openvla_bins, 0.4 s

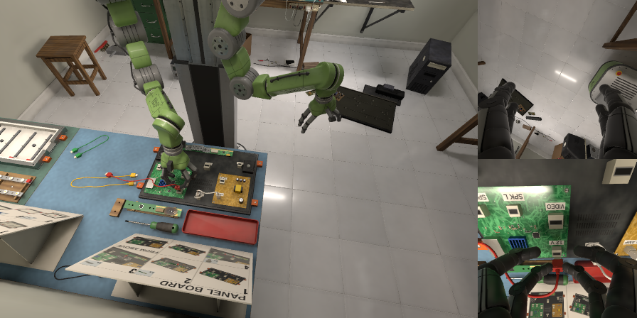R -224 88 846, -4 77 64, 99 12 -8, 44, tips 18 -30 130, 18 30 131, -18 15 145, -18 -15 145. L 330 -154 925, 21 41 88, -95 31 9, 126, tips 18 74 147, 18 -74 147, -18 -74 147, -18 74 147. Base. Camera 825, 1 -55 -83

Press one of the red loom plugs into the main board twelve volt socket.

128 132 135 124 128 132 89 128 128 128 128 128 128 128 128 128 128 128 128 128 128 128 128 128 128 255 128 128 128 128 128 128 128 128 128 128 128 128 128 128 128
